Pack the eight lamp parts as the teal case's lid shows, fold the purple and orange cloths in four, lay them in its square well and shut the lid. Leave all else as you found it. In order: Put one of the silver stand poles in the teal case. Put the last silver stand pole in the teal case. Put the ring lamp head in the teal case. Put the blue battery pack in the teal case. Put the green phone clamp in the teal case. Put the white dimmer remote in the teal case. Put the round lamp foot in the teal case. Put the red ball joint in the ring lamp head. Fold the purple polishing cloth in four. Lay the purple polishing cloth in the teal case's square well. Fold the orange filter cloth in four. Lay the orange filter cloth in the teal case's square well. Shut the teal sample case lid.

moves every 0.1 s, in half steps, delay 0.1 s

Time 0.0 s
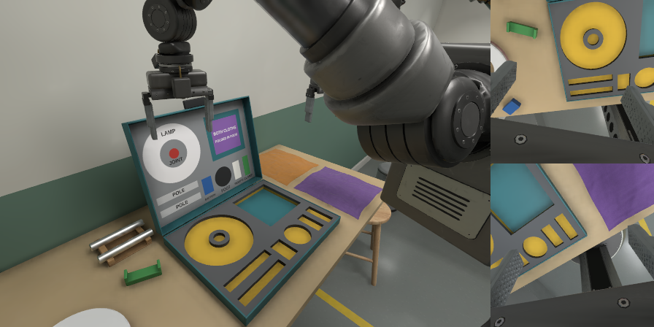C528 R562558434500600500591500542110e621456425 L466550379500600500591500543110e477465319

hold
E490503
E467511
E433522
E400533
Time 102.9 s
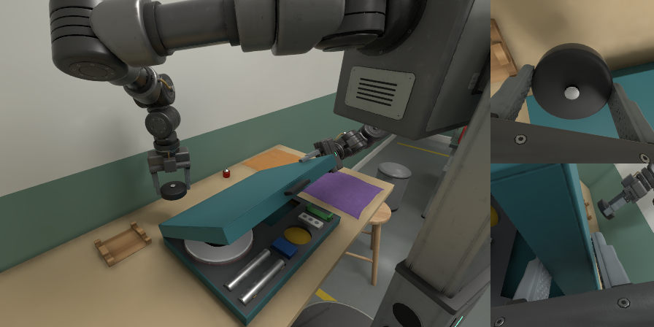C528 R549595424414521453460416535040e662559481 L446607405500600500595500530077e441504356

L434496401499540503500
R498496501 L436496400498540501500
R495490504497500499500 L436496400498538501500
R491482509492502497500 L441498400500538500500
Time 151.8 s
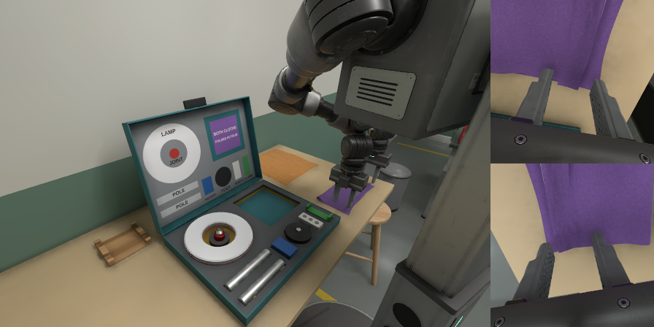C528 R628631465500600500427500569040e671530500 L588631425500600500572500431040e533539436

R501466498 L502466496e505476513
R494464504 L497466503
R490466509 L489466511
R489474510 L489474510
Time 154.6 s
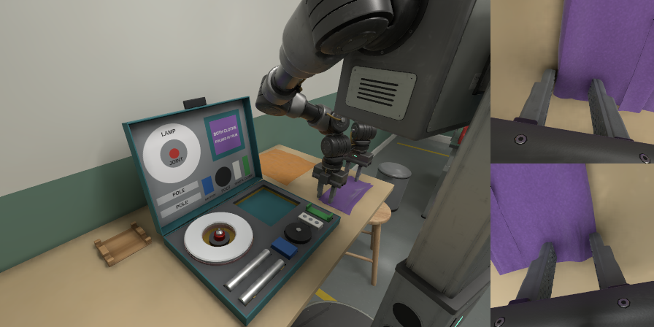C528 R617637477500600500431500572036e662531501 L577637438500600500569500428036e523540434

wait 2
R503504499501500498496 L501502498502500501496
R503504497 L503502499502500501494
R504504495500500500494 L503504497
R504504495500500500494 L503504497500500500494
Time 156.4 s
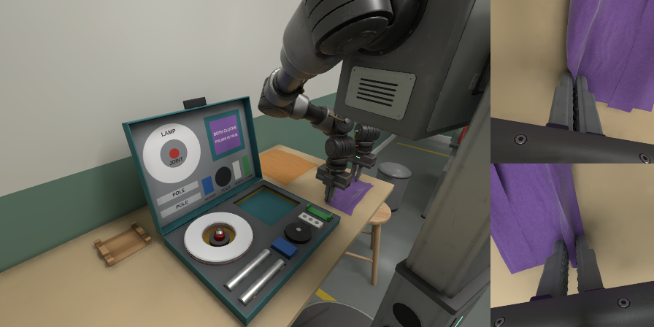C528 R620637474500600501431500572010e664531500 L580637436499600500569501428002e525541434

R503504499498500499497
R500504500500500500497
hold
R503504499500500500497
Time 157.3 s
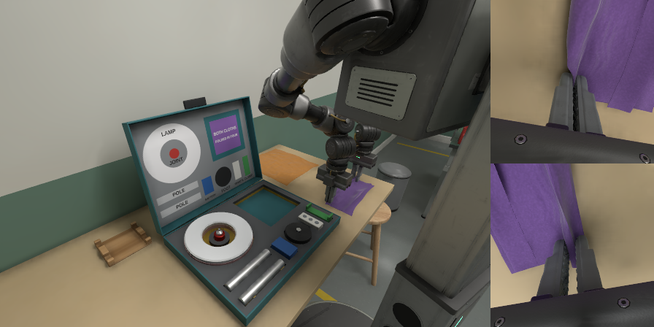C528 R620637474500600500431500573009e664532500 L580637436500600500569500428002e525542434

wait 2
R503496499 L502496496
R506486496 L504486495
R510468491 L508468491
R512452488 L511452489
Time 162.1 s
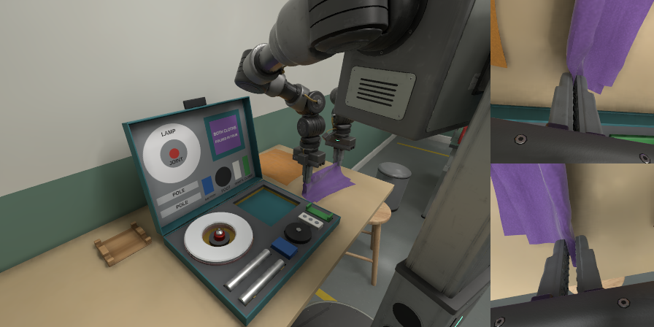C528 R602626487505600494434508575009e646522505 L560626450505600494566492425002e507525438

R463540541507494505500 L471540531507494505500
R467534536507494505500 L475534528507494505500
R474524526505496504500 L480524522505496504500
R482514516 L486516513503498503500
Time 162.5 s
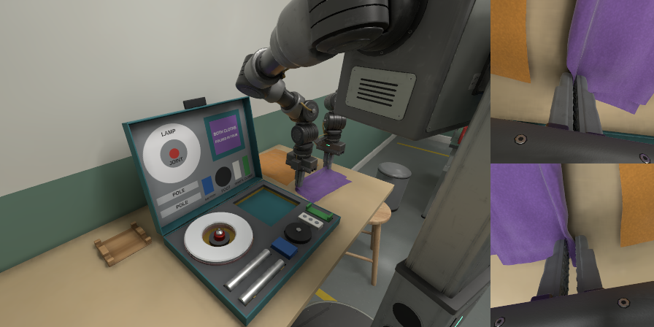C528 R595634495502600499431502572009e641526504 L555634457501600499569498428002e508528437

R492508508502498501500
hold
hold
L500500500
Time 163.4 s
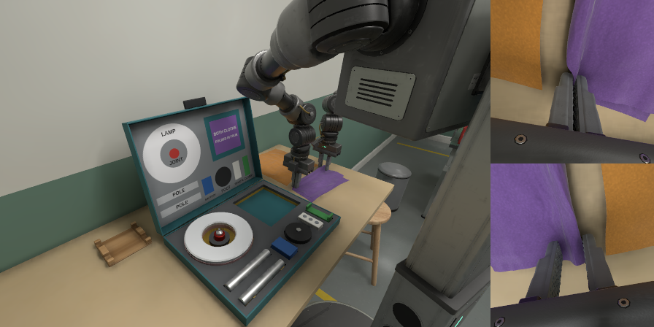C528 R593636497501600500430500571030e639527503 L553636458500600500570500428002e509530437

R500498500
hold
R501492498
R502484496
R514474487
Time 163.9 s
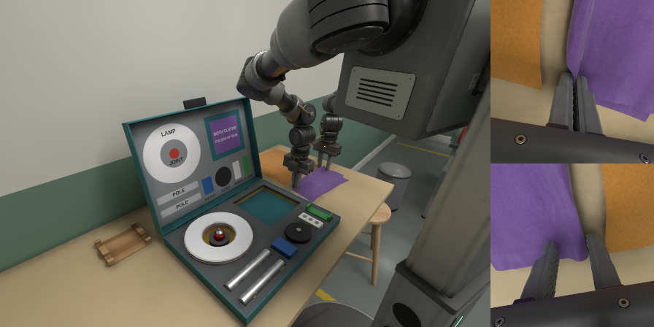C528 R593635497501600500430500571030e640527503 L553636458500600500570500428002e509530437

R536472472e536478511
R558478455500498500500e554482510
R574488445500496500500e566492504
R578500440500496500500e566504498
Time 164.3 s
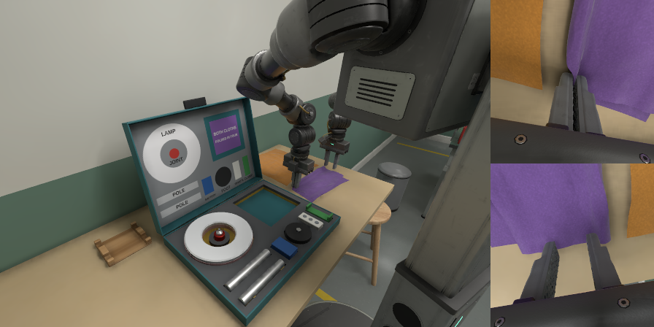C528 R602631490500600500429500570030e649524505 L553636458500600500570500428002e509529437

R575510441500496500500e561510494
R562514452
R542514468
R520510483
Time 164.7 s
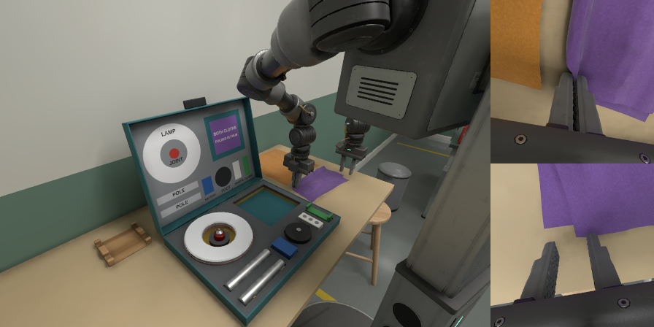C528 R614633481500600501428500569030e658526503 L553636458500600500570500428002e509529437

R509506493
hold
hold
hold
R498508499
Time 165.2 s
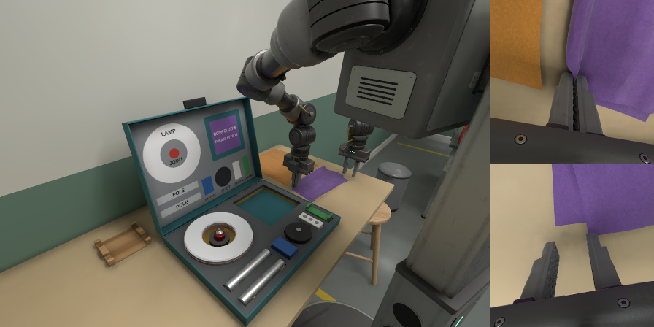C528 R615633480500600500428500569030e659527503 L553636458500600500570500428002e509529437

R497518501
R497522501
R499518502
hold
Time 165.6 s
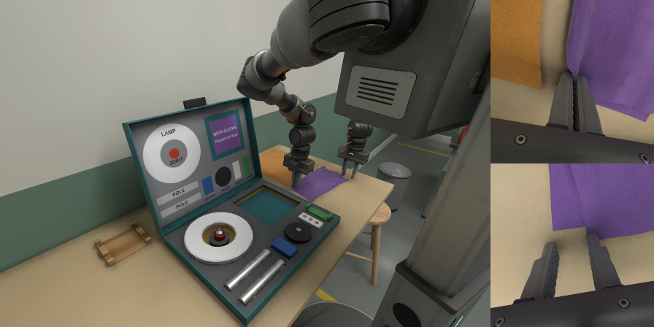C528 R615636480500600500428500569030e659528502 L553636458500600500570500428002e509529437

R501504498
R504504495 L502500501
R506502492
R512502488 L503500503
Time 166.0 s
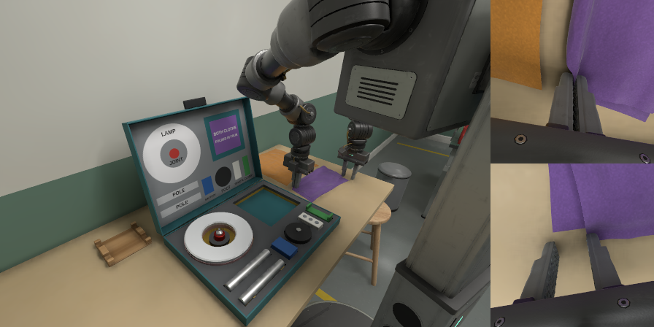C528 R615637480500600501428500569030e659529502 L553636458500600500570500428002e509529437

R513502484 L503500503
R517502481 L505500504
R515502480 L505500504
R514502482
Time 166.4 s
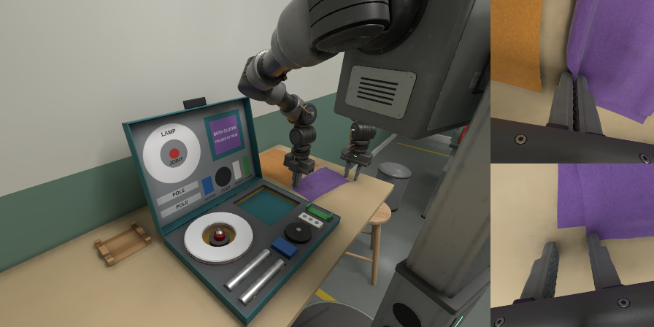C528 R617637477500600501428500569030e661530502 L554636459500600500570500428002e510529437

R514502482 L503498503
R513502486498500499500 L503498503
R511502490
L502500501
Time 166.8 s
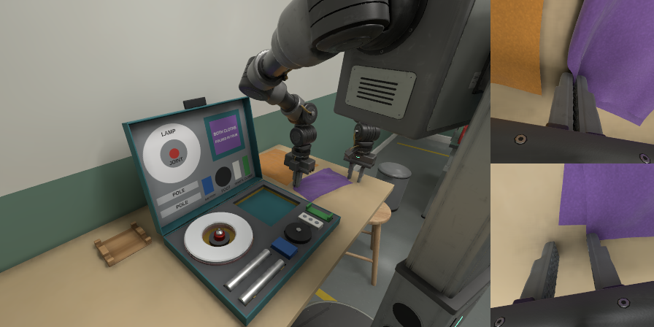C528 R620637474500600500428500569030e663530501 L554636460500600500570500428002e511529437

hold
R501496498
R501486498
R491470505
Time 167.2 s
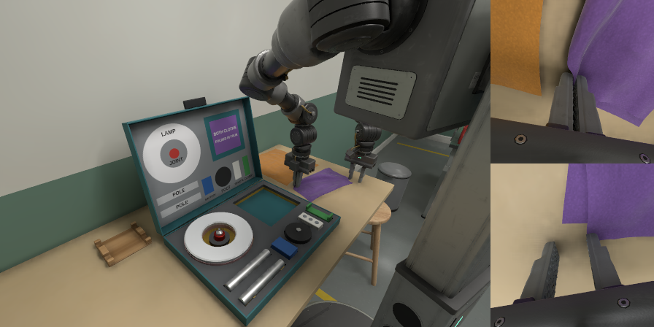C528 R620637474500600500428500569030e663530501 L554636460500600500570500428002e511529437

R480460515500500500503e482470516
R453466539e459468519
R428482561500500500505
R410492577
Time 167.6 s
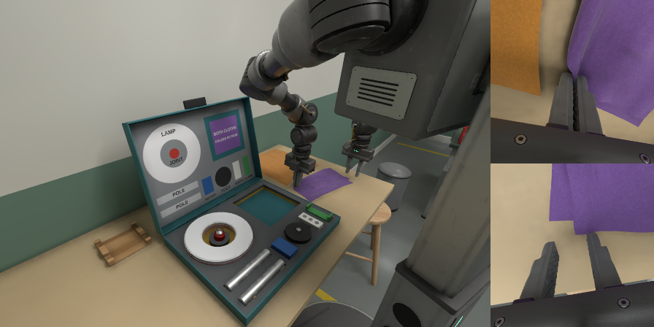C528 R615631478500600500428500569035e660526503 L555636460500600500570500428002e511530438

R409498576
R422504565
R437510551
R457510534
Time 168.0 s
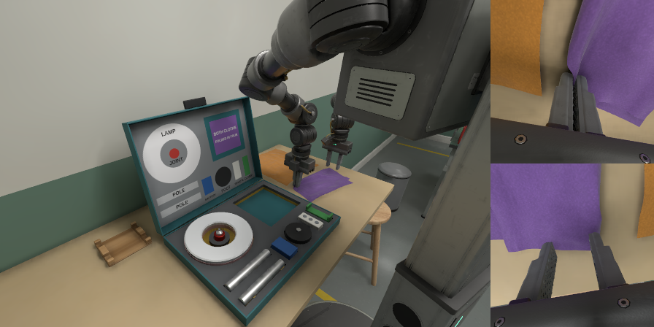C528 R599631492500600500428500569035e647524505 L554636460500600500570500428002e511530438

R473510521
R487506510
hold
hold
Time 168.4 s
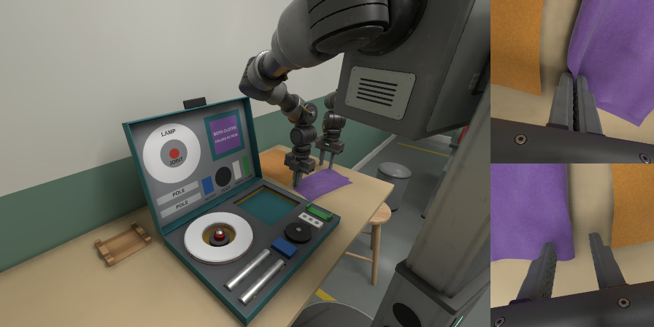C528 R594632496500600500428500569035e642525504 L554636460500600500570500428002e511530438

hold
R513498490500506500500
R527498479500512500500e521498502
R551498461500524500500
R568498449500532500500
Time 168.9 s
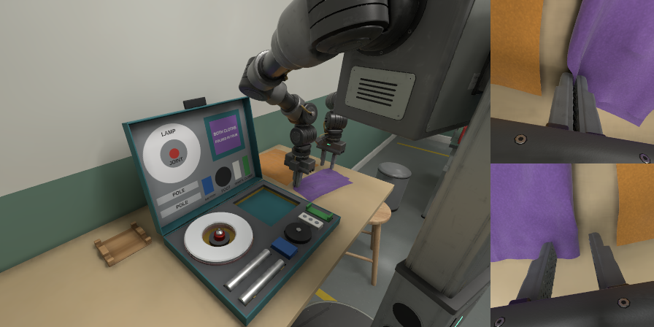C528 R596632494500600500430500572035e644525504 L554636460500600500570500428002e511530437

R575504443500532500500
R566512448500526500500
R545522465500516500500
R527526479
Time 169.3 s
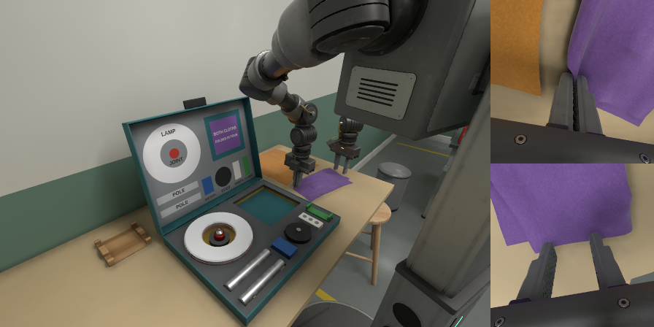C528 R610633483500600500446500584035e657528503 L555636460500600500570500428002e511530437

R508522492
R502514496500500500497
R499506502
R498502504500500500495
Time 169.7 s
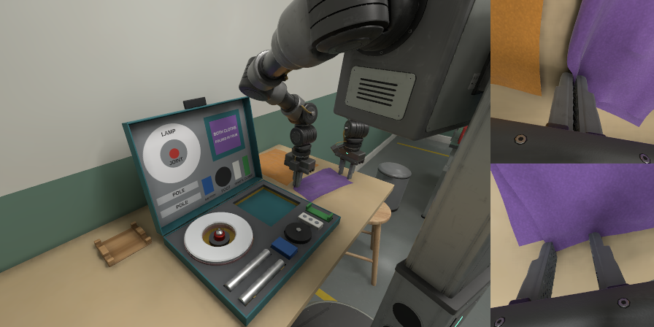C528 R612637482500600500448500585032e658530502 L554636460500600500570500428002e511530437

R498504504
R498504506498500499496
R498504506
R498504506501500498497
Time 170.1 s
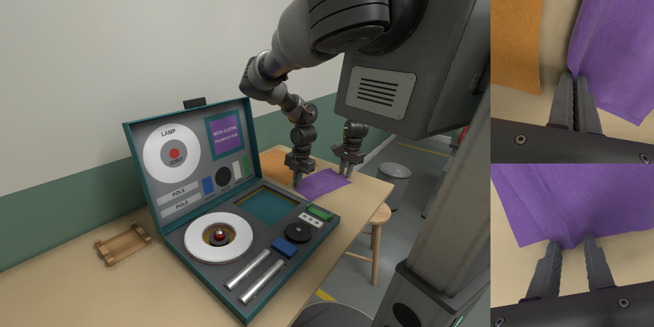C528 R612637482500600500448500585023e658530502 L554636460500600500570500428002e511530437

R498504506
R498504506500500500496
R497504507
R498504506500500500492
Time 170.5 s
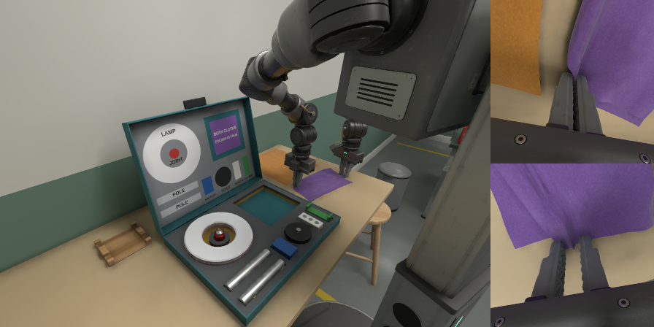C528 R611637483500600500448500585016e658530502 L554636460500600500570500428002e511530437

R495504507501500498492
R496504505501500498495
R494504508
R496504509
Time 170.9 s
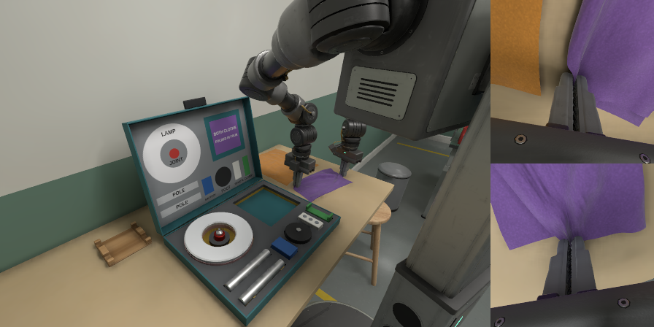C528 R610637484500600500448500585002e657530502 L554636460500600500570500428002e511530437

hold
R498504504
hold
hold
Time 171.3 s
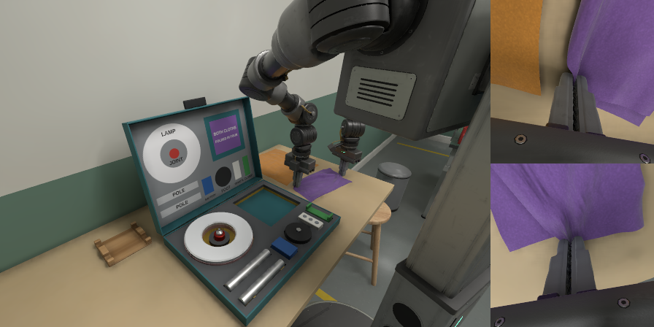C528 R610637485500600500448500585002e656530502 L554636460500600500570500428002e511530437

R497498501e494492504
R497492503
R494478504
R492464503
R489454500
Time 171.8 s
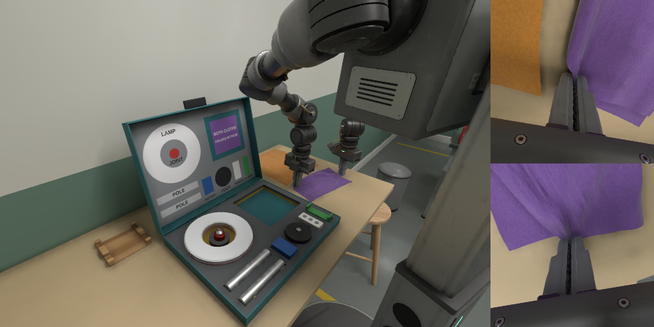C528 R609635485500600500448500585002e655528503 L554636460500600500570500428002e511530437

R490450498
R490452493
R492456494
R494468493
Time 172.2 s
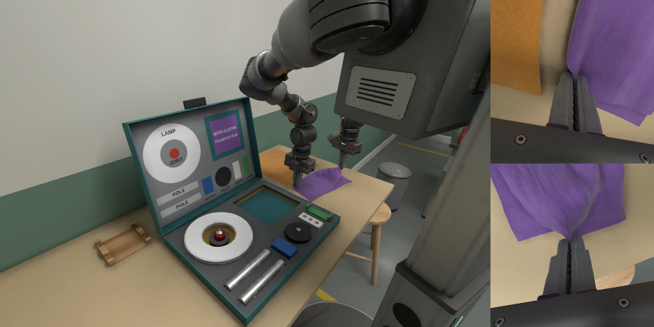C528 R607625485500600501448500585002e655522505 L554636460500600500570500428002e511530437

R495478496
R497490497
hold
hold
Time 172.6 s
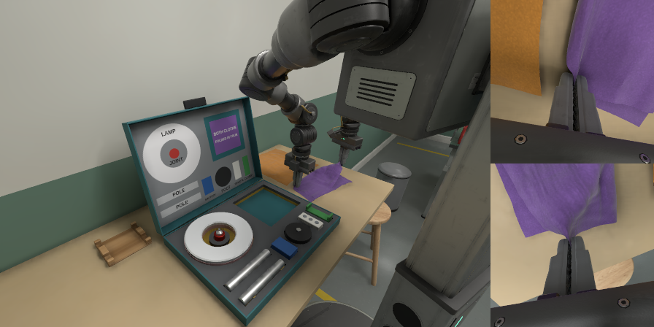C528 R607622484500600500448500585002e654521506 L554636460500600500570500428002e511530437

R504494495
R509488489
R518478479
R523476473
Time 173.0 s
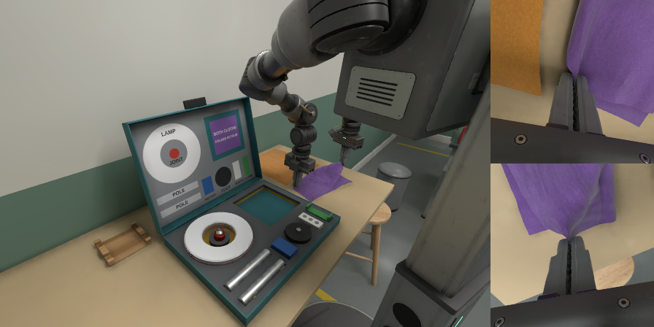C528 R608620483500600500448500585002e655520506 L554636460500600500570500428002e511530437

R527490468
R529510469e515510496
R527530472498500499500e514518493
R523538477
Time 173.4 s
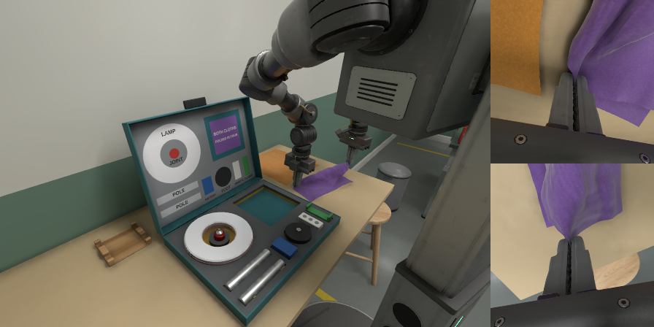C528 R613619477500600500448500585002e658520506 L554636460500600500570500428002e511530437

R519546482
R515548485
R512550488
R507548490
